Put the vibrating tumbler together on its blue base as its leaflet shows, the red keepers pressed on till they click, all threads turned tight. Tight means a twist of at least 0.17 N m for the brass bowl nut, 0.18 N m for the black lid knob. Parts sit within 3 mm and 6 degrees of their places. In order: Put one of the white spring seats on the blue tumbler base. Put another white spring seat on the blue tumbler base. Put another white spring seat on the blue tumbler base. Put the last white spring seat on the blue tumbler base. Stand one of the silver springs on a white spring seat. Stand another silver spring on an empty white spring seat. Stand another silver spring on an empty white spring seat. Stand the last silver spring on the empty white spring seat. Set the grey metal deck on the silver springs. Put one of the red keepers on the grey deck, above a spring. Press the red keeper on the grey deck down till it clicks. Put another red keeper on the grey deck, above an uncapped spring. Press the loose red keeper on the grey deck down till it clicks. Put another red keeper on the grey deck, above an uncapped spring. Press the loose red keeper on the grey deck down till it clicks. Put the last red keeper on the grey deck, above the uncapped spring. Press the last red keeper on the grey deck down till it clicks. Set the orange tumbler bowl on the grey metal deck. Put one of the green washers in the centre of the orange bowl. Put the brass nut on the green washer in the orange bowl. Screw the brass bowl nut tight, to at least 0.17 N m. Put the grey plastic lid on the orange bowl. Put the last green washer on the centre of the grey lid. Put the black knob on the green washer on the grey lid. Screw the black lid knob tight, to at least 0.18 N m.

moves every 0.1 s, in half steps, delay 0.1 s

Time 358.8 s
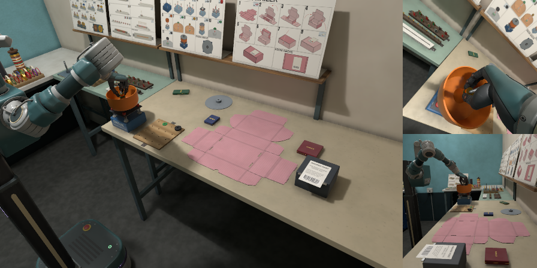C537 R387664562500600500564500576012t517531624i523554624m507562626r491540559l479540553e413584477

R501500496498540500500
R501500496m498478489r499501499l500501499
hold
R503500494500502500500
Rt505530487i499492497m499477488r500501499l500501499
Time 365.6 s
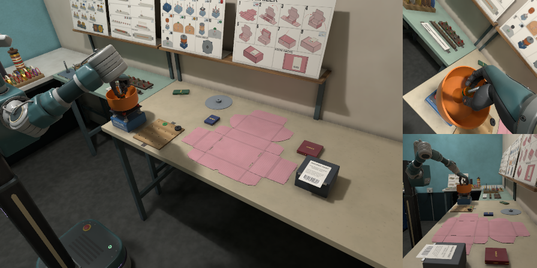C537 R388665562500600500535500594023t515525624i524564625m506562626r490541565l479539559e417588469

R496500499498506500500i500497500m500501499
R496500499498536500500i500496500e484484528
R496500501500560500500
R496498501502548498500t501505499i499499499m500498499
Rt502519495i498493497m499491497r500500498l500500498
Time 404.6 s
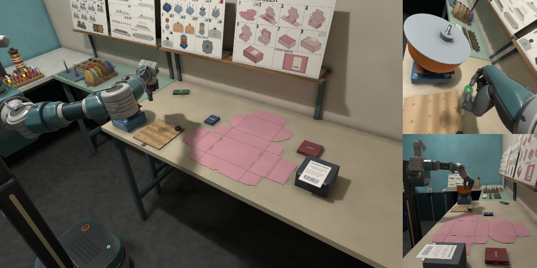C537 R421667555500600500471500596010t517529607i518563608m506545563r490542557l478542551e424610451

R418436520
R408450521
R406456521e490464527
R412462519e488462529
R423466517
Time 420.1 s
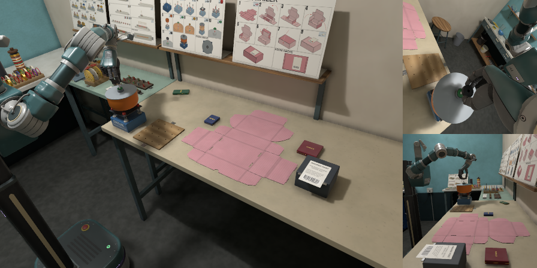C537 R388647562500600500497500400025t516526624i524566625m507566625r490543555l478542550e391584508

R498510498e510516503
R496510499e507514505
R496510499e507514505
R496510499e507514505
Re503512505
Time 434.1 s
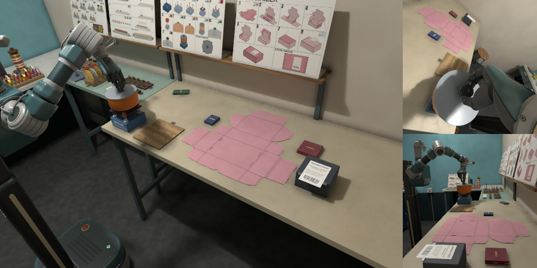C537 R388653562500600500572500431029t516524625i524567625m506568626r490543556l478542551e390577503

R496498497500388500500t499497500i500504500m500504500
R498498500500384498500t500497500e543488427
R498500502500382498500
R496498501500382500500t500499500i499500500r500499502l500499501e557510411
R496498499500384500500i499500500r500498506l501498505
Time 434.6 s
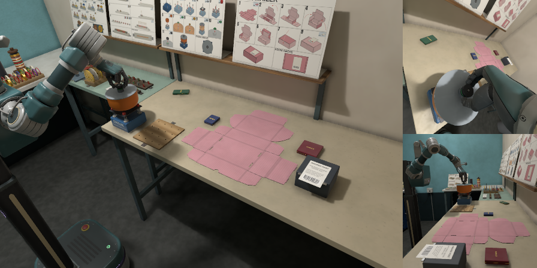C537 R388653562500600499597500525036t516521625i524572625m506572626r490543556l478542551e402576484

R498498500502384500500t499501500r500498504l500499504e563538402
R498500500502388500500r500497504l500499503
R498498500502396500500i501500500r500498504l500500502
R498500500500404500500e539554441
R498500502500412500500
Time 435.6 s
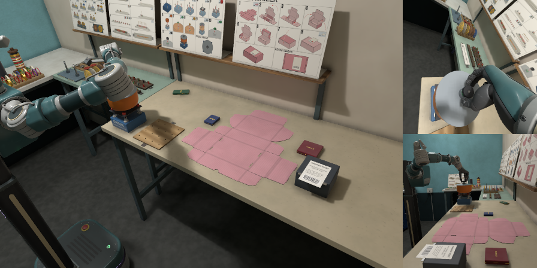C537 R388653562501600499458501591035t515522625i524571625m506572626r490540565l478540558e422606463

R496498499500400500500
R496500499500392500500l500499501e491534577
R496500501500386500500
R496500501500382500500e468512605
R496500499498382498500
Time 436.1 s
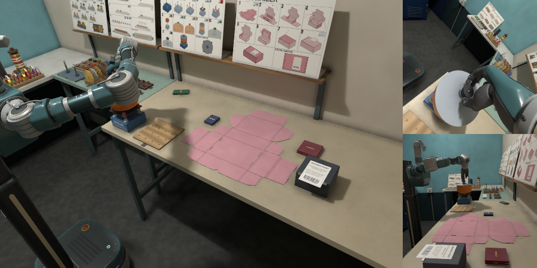C537 R388653562500600500402500519035t515522625i524571625m506572626r490540566l479539559e419614483

R496500497498382498500e450496604
R498500498498382498500e446482593
R496498499499392496500e445452575
R496498499499406496500e439414556
R498498500499412496500e433402545
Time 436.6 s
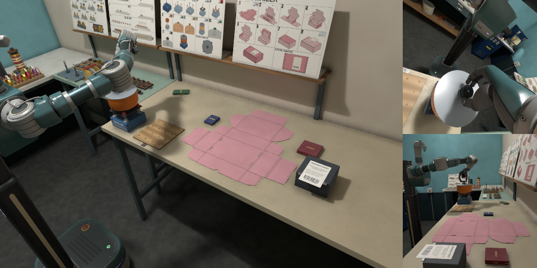C537 R387653562499600500432499427036t515521625i524571625m506572626r490540566l479539560e406605503

R500496498501402496500e428404538
R498498500500398498500e439432527
R498498500498430498500
hold
hold
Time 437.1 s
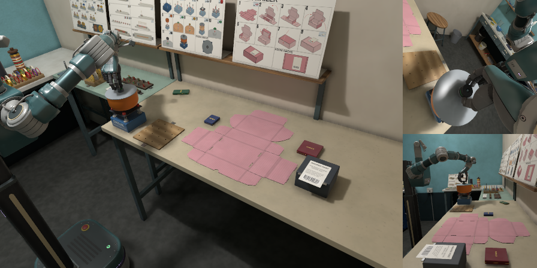C537 R387653562500600500497499400036t515521625i524571625m506572626r490540566l479539560e395591509

hold
hold
R496500499500500500500
Rt500507500i500495500m500494500
hold
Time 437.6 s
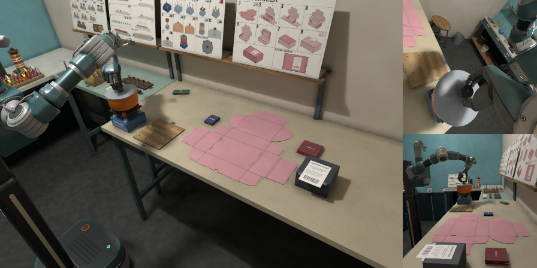C537 R388653562500600499497499400035t515522625i524571625m506572626r490540566l479539560e395591509

Rt500506500i500495500m500494500
Rt500501499i500495500m500494499
Rt501507498i499498499m500497498
Rt501514497i499496499m500496498r500500497l501501498
R496498499500526500500t502519495i499495498m500494497e502502500
R496498499500570500500r500500497l501500497e519520493
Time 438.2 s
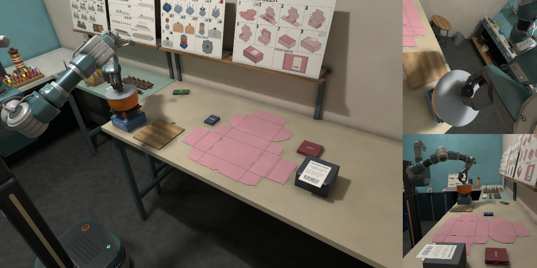C537 R388653562500600499491499400026t515526625i524567625m506567625r490540564l479540558e395591509

R498498498500604500500r500500497l500500498
R498498498500616500500t501515496i498493498r500500497l500500498
R496498497502618500500m500492497r500500497l500500498
R494498497502618500500r500500497l501501498e566528425
R494498497502618500500e574550412
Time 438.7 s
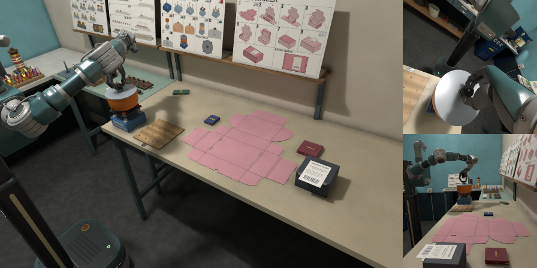C537 R388653562501600500411500454026t514526624i524567625m507567625r490540560l479540555e408596497

R496498499502618502500t502516496r500501497l500501498
R496496499502618502500
R496496499502618500500
R496496501502614500500r499501499l500501498e516470405
R496496501502610500500
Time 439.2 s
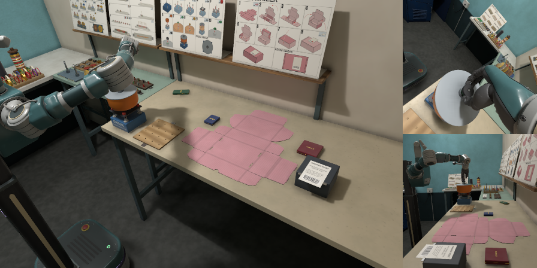C537 R388653562500600498416501554026t514526624i524567625m507567625r490541557l479541552e418598471

R496498501502604498500e485434437
R496498501502594498500r500502499
R494498501502586500500e451404479
R494498501502578500500
R496498501500570498500
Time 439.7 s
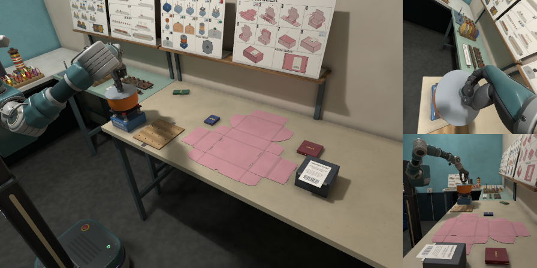C537 R388653562499600499482501598026t514526624i523567625m507567625r490543556l478542551e409576463

R496498501500564498500e422414525
R496498501500560500500e442444524
R498498500500564500500e462470523
R498500500500574500500e482490528
R498498502500580498500e501510535
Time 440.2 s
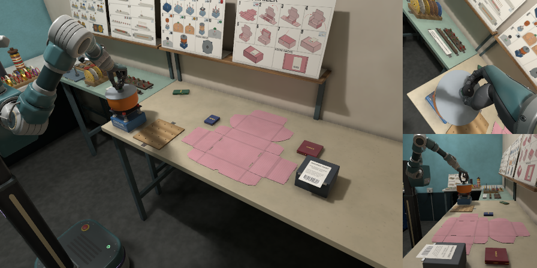C537 R388653562499600499540501592026t514526624i523567625m507567625r490543556l478542551e395563469

R498498502500590498500e517528551
R498498502500606498500e524546570
R498498500500616500500e503540587
R498498500498618500500t504516496i500494499m499493498
R496498499498618500500
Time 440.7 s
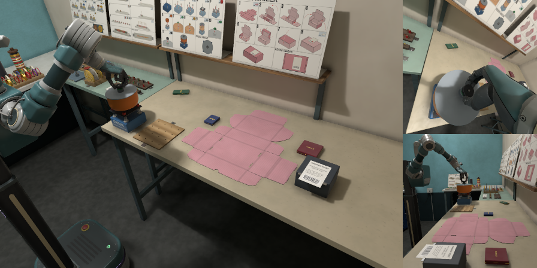C537 R388653562499600500597501523026t514526625i524566625m506567625r490543556l478542551e395569487

R496498499498620500500e465528586
R498500498498620500500
R498500498498618502500
R496498499498588500500
R496498499498544500500
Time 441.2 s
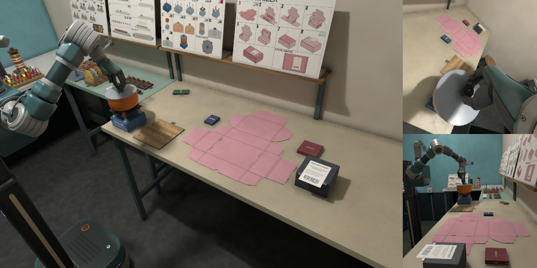C537 R388653562500600500573500431025t515526625i524566625m506567625r490543556l478542551e388576504

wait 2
Rt502515496
Rt501507498i499497499m500497499
Rt499500500i500501500m500501500
Rt500499500
R496498497500492500500t500499500i500502500m500502500
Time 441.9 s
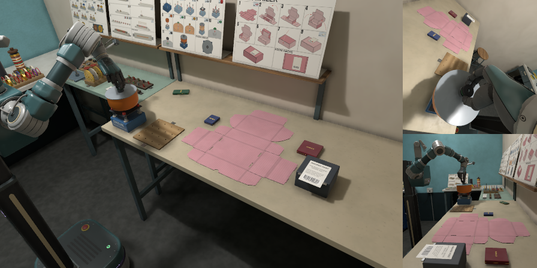C537 R388653562500600500569499427029t515524625i524567625m506568626r490543556l478542551e388577505

R496500497500454500500t500498500i500502500m500502500
R496500497500410500500t500497500i500503500m500503500e521478457
R496498497500388500500t500496500i500503500
R496498497500384500500m500502500e543484427
R496500499500382500500t500499500r500499502l500499501
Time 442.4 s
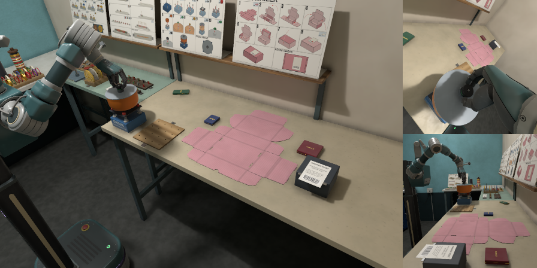C537 R388653561500600499600500493036t515520625i524571625m506571626r490543556l478542551e394573493

R496500501500382500500t500501500r500498506l501498505e559510412
R496498501500384500500r500498504l500498504
R496498499502384500500r500497504e565538402
R496498499502390500500i499500500r500498503l501498503
R498500500502398500500r500499503
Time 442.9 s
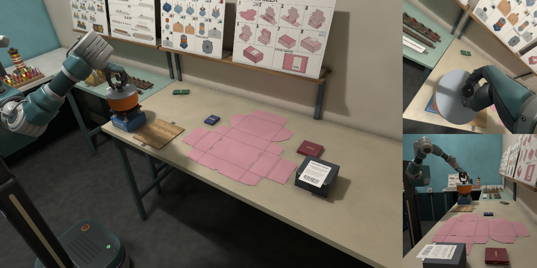C537 R387653561500600499556501583036t515521625i524571625m506572626r490539562l478539555e410579470

R498500500500406500500r500500502e541552441
R500500500500414500500r500500502l500500501
R498498502502418500500r500501502l500501501e536568473
R498500502502418502500e542600488
R500500500500416502500l500501501e540618506
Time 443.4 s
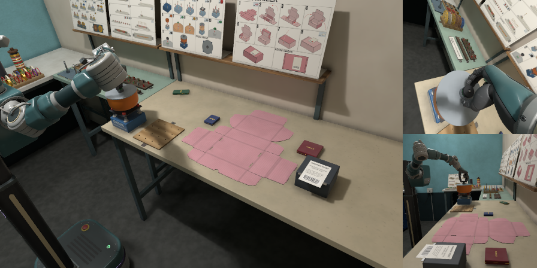C537 R387653562501600500481500598036t515521625i523572625m506572626r490540565l479538558e420596461

R500500498498412500500e528618528
R498500498500400500500l500500501e515608551
R496502499500390500500l500500501
R496500499500384500500
R496498499498382500500
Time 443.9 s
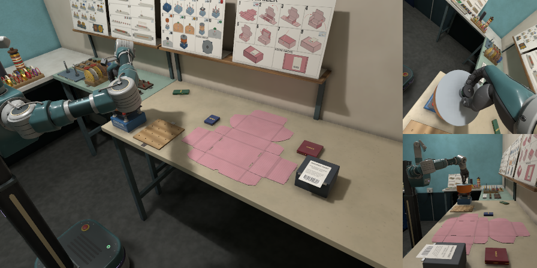C537 R388653561500600500411500546036t515521625i523572625m506572626r490540566l479539560e422618475

R496500499498380500500e464500606
R496500499498380500500
R496498499498382498500e449478600
R494500499499384496500e445450587
R494498499499394496500e442414566
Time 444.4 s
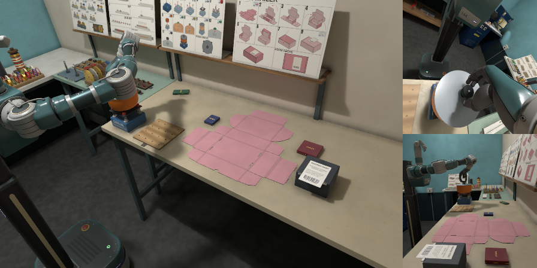C537 R387653562499600500417499445036t515521625i523572625m506572626r490540566l479539560e411615499

R496498499498404498500e436394551
R498496500498406498500e429394542
R500496498501398496500e430410536
R500498498501406496500e448440521
R500498498498444498500
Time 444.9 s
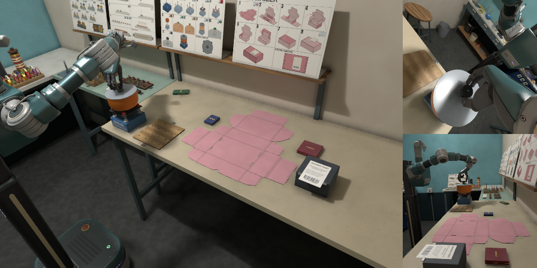C537 R387653561500600500489500401036t515521625i523572625m506572626r490540566l479539560e396592508

hold
R498500500500498500500
hold
hold
hold
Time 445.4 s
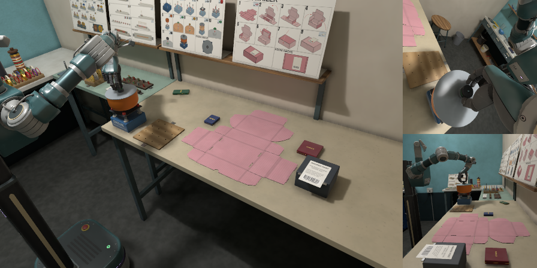C537 R388653561500600500497500400036t515521625i523572625m506572626r490540566l479539560e395591508

R498500502t500503500i500499500m501498500
Rt500506500i500495500m501495500
Rt500506500m500495500
Rt500501500i500495500m500494500
Ri501500500m500494500
R496498497500508500500t500506499i500498500m500498499
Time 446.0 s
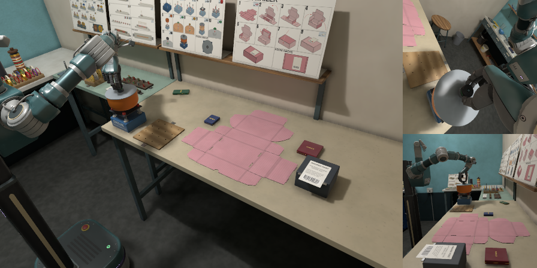C537 R388653562500600500497500400029t515524625i524567626m506567626r490540566l479539560e395591509

R496500499500546500500t501513497i500497499m500497498r500500498l500501498e506508499
R498500502500588500500t501515497i499495499r500500497l501500497e526526488
R498500500500612500500t501512498i499496499l501501497
R498500498500618500500t502511497i499495498m499495498r500500497l501501497
R496500497500618500500t502512497i499494498m499494498r500500497e561526432
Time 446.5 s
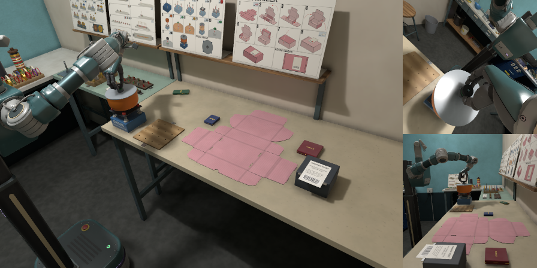C537 R388653562500600500439500421027t514526625i524568626m507568625r490540563l479540557e403595503

R496498497502618500500t503514496i499493498m499493497l500500498e571540417
R496498497502618500500t503516496r500500497l500500498e571546403
R496498497502618500500m500493498l500500498
R496498499502618500500r500501497l500501498
R494498499502618500500l500501498e523476398
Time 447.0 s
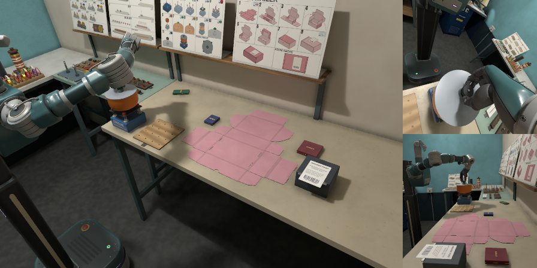C537 R388653562501600499401501515026t514526624i524567625m506567625r490540559l479540553e418601479

R494498499502614500500e507458408
R494498499502608500500r499501499l500501499
R494498499502598500500e478430446
R494498499502588498500
R494498499502582498500r500501499l500500499e443396490
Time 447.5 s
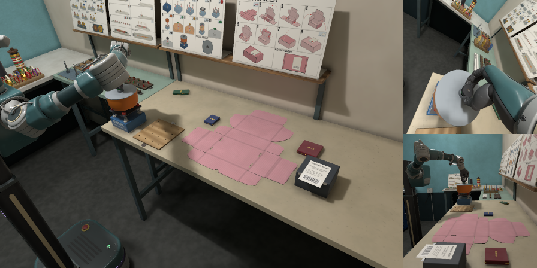C537 R388653562499600499456501590026t514526624i524567625m506567625r490542557l478542551e414585462

R494498501502574498500
R494498499500566498500
R494498499500562498500e423422527
R496500499500562498500e446452526
R496500499500570498500e472480526
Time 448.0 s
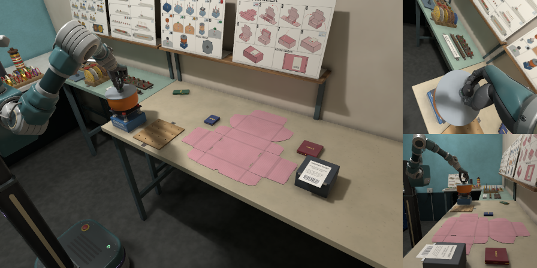C537 R388653562499600500517501598026t513526624i524567625m506567625r490542556l478542551e397563467

R496500499500576498500e493502531
R496500499498584498500t505515496r500501500e510522544
R496500499498598498500e519540561
R496498499498610498500e514546583
R496498501498616498500
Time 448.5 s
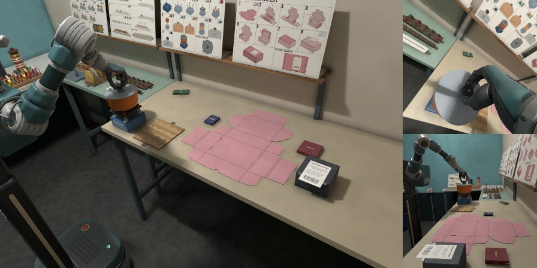C537 R388653562499600500581501558026t515526624i524567625m506567625r490543556l478542551e398569480

R496500501498618498500
R496498501498618498500e459520589
R496498499498618500500
R498500500498618500500
R496500499498604498500
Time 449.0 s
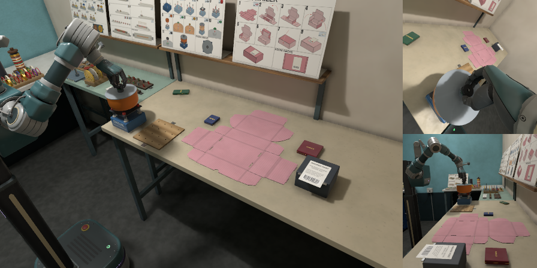C537 R388653562499600500591501458026t516526624i524567625m506567625r490543556l478542551e389575501

R496498499498560498500t502515496m500493497
R498498498500520500500
R498498498500502500500
hold
Rt501510498i499495499m500495499
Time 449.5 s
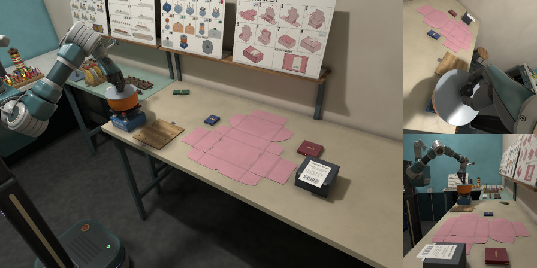C537 R388653562500600500569500427026t516526624i524567625m506567625r490543556l478542551e388577505

Rt500502500i500499500m500499500
Rt500499500i500501500m500501500
Rt500499500i500502500m500501500
R498500500500486500500t500499500i500502500m500502500
R498500502500444500500t500498500i500503500m500503500
R498498502500404500500i500502500
R498498500500386498500i500501500e533480438
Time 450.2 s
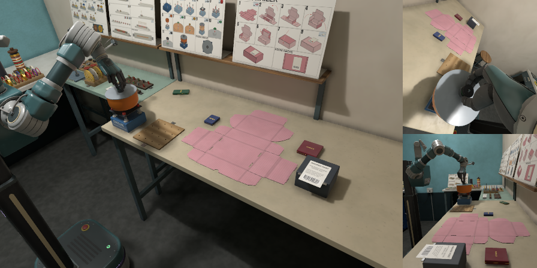C537 R388654562500600500585500447032t515523625i524570625m506570625r490543556l478542551e391575500

R496498499500384498500m500501500r500499502l500499501
R494498501500382500500m500501500r500500504l501498505e552498419
R496498501500382500500i500501500r500499504l500499504
R496500499500382500500r500497504l501498504e567526405
R496500499502386500500r500498504l501499504
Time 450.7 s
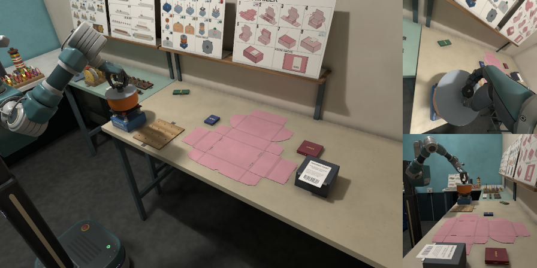C537 R388653562500600499588501548035t515522625i524571625m506571625r490542560l478540555e404576479

R494500499502392500500r500499505l501499504e557548413
R496500497502400500500
R496500497500408500500
R498498500500414500500r500500501l500500501
R498500502500418502500e536572475
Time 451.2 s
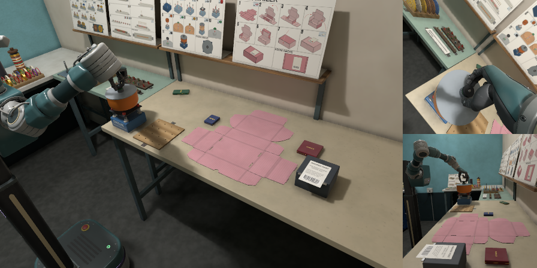C537 R387653562501600499515501599035t515522625i524572625m506572625r490540565l479539559e416588462

R498500500500418502500e540600492
R500500498500416502500e537616508
R500500498500410500500e528622526
R498500498500398500500e512606556
R498502498500386500500
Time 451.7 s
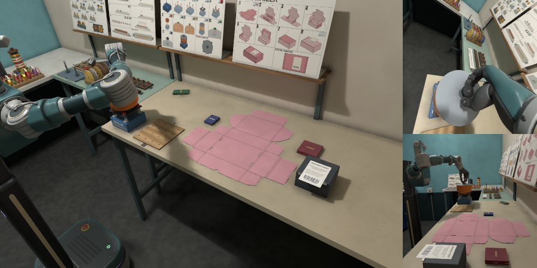C537 R388653561501600499442501581035t515522625i524572625m506572625r490540566l479539560e423615467

R498500500500382500500
R496498499500382500500
R496498499498382500500e463492602
R496500499498380498500
R498498500498380498500e447470599
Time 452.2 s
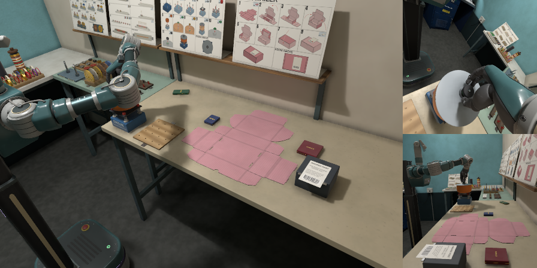C537 R388653561499600500401499490035t515522625i524572625m506572625r490540566l479539560e416619491

R496500499498386498500e445446585
R496496501499398496500e440406564
R498496500499410496500e436394549
R500496500501410496500e431398542
R500498500500398498500e432416535
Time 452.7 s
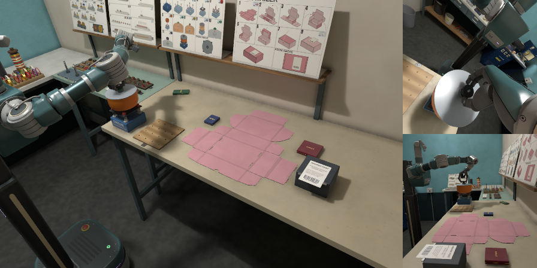C537 R388654561499600500449500414035t515522625i524572625m506572625r490540566l479539560e401598506

R498498500498408498500e450448525
R498498500498448498500
hold
R500500500500498500500
hold
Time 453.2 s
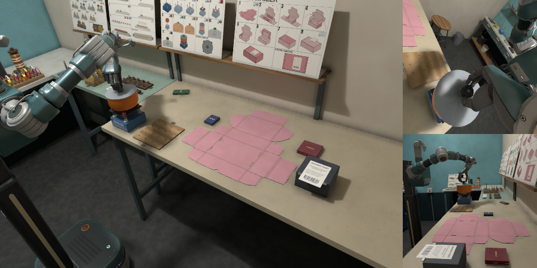C537 R388653562500600500497500400035t515522625i524572625m506572625r490540566l479539560e395591509

hold
hold
Rt500503500i500498500m500498500
Rt500506500i500495500m500495500
Rm500495500
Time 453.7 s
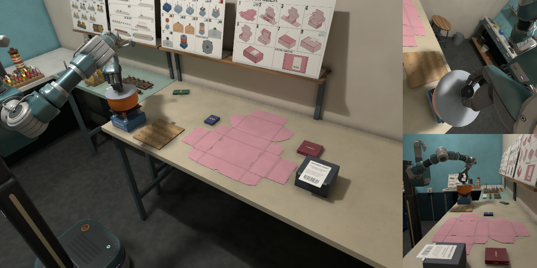C537 R388653562500600499497499400031t515524625i524570625m506570625r490540566l479539560e395591509

Rt500502500i500495500m500495500
Rt500500499i500495500m500500499
R496500497500508500500m500500499
R496500497500548500500t500505499i499500500m500498499
R496500497502590500500t500511498i499498499m500495499r500500499l500501499
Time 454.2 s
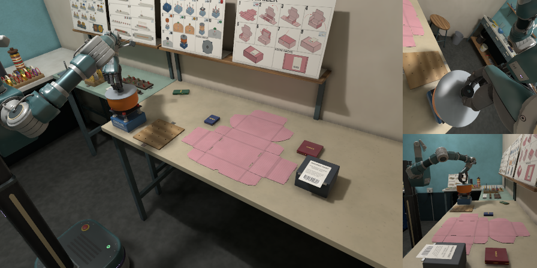C537 R388653561500600500484500401028t515524624i524565626m506568625r490540566l479539560e396592508

R496500497500612500500r500500497l501500497
R496498497500618500500t501511498i499496499m500494499
R494498499500618500500t502512497i499495498m500493498r500500497l501501497e558524434
R494498497502618500500t502513497r500500497l501500497e569536415
R496498497502618502500t502515496i499494498m500492497e571548403
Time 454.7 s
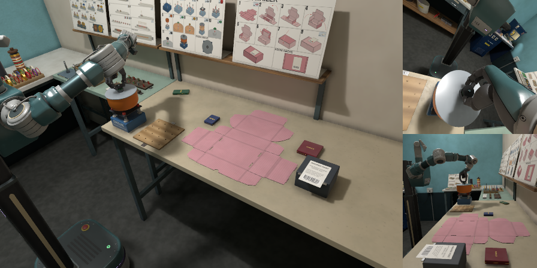C537 R388654561501600499407500463026t515526624i524565625m506567625r490540562l479540556e410598494

R496498499502618502500t502516496r500500497l500500498
R496498499502620500500l500500498
R494498499502618498500t502515497r500501497e521472398
R494498501502614500500m499491497l500501498
R496498501502610500500e490442428
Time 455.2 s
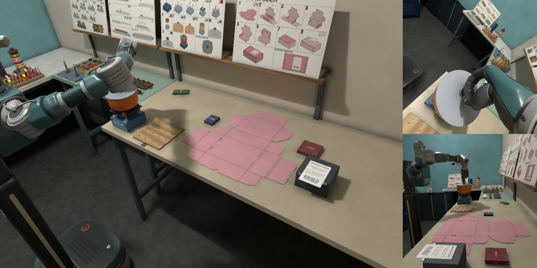C537 R388654561500600499422501563025t515526624i524566625m506567625r490541558l479540553e419597469

R496498501502598500500r499501498
R494498501502586498500e462414472
R494498501502580498500l500501499
R496498501502574500500e424388511
R496498501500568500500r500502499e413396526
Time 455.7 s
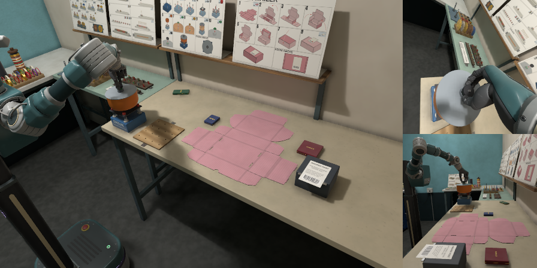C537 R387654562499600500489500599025t515526625i524565625m506567625r490542556l478541551e407574463

R496500499500564498500e425424527
R496500499500558498500e450456525
R498498500500538500500
hold
hold
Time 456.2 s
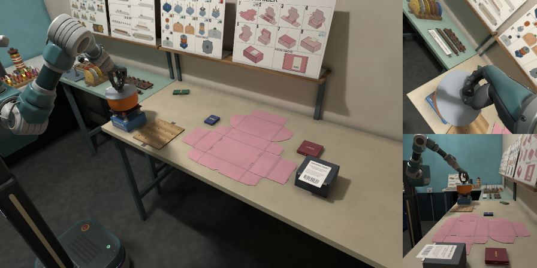C537 R387654562499600499528501596025t515526625i524565625m506567625r490543556l478541551e395562468

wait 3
R498498502
hold
hold
R498498500500532500500t502519495i499492499m500489496e496500512
R498500502500564500500t503529489i498487496m500484493r500500501l500500501e496504528
R498500502500584498500t504534486i498484495m500481492e502514543
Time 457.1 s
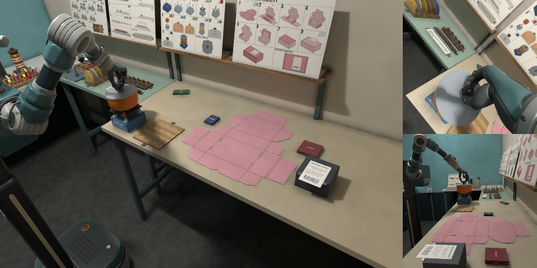C537 R388653562499600499542501591025t515526625i524565625m506567625r490543556l478541551e395562471

R500498502500592498500t504536485i498483494m500480491e508526556
R500498500502572498500r500500499e507524548
R498498500500536500500l500500499
R498498500500510500500t507536485i497486495
hold
